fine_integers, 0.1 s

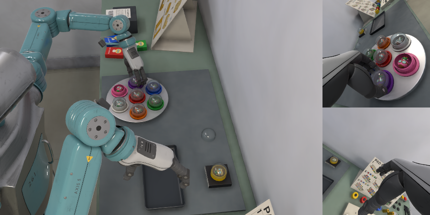R 540 -172 1230, 0 0 -100, 100 0 0, 96, tips 15 -12 123, 21 106 124, 4 106 125. L 408 460 900, 1 0 -100, -64 77 -1, 44, tips 15 -17 124, 21 -76 125, 4 -77 124. Base. Camera 581 -563 1896, -5 66 -75, 100 6 0
54027,-17222,123048,-22207,-22201,-69,9600,1503,-1200,12308,2122,10562,12425,404,10632,12533,40809,45957,89955,-10737,29459,-116,4415,1460,-1720,12406,2108,-7615,12506,358,-7655,12449,0,0,0

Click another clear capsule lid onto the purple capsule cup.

54121,-17111,123058,-22211,-22202,-50,9600,1500,-1198,12309,2123,10560,12426,403,10630,12534,40793,45971,89955,-10757,29515,54,2928,1561,-3220,12206,2108,-6715,12406,358,-7255,12449,0,20,0
